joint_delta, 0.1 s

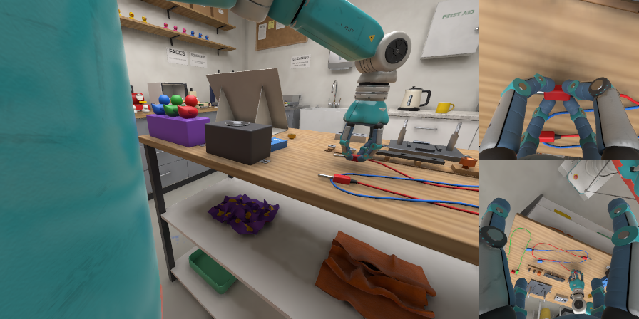R joints 148 50 -98 84 146 -102 -28, 339 -105 422, 0 0 -100, 0 100 0, 126, tips 0 -73 123, 72 0 123, 0 72 123, -72 0 123. L joints 101 45 -115 64 -58 67 11, 585 282 31, -1 1 -100, 96 -28 -1, 16, tips 0 14 121, 16 0 123, 0 -16 123, -16 0 122. Torso joints 418. Base. Head 58 20. Camera 126 79 171, 50 80 -34, 85 -53 0

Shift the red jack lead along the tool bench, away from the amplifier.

L491470506469504502508485t500472478i460500462m500541460r540500462 B500500500
